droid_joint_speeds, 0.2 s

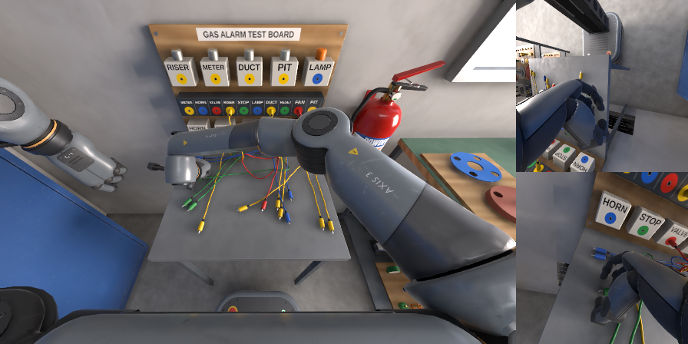R joints 95 2 -93 63 -121 65 -66, 532 235 762, 6 26 -96, 96 -28 -2, 21, tips 17 20 108, 26 71 109, 6 44 74, -13 40 65. L joints 59 130 -63 125 -59 64 53, 407 372 955, 62 30 -72, 44 63 64, 7, tips 17 -30 107, 25 -63 108, 6 -44 75, -13 -40 67. Torso joints 531. Base. Head 0 50. Camera 127 0 1282, 65 0 -76, 0 -100 0

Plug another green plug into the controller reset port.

[0.04, 0.03, 0.03, 0.04, 0.03, 0.03, -0.02, 0.79, 0.001, 0.005, 0.000, -0.001, -0.005, 0.000, 0.000, -0.002, 0.005, 0.000, 0.000, 0.000, 0.00, 0.00, 0.00, 0.00, 0.00, 0.00, 0.00, 0.93, 0.000, 0.000, 0.000, 0.000, 0.000, 0.000, 0.000, 0.000, 0.000, 0.000, 0.000, 0.000, 0.000, 0.000, 0.000, 0.00, 0.00, 0.00]
